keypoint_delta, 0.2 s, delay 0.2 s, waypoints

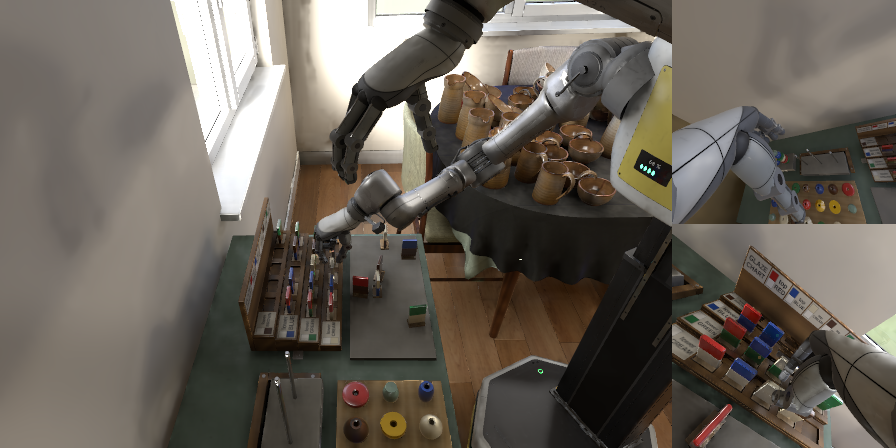R -37 798 827, -4 100 0, -100 -4 -1, 6, tips 16 34 134, 17 68 135, 7 46 78, -11 44 71. L 53 290 489, 0 100 0, 91 0 41, 104, tips 9 10 133, 25 -112 135, 6 -113 135, -11 -113 131. Base. Camera 888, -2 64 77, 100 3 0

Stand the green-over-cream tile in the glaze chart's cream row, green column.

R507458494505500505497500495t500501500i500499500m500501502r500500500 L500500500499500501499500501 B501500500
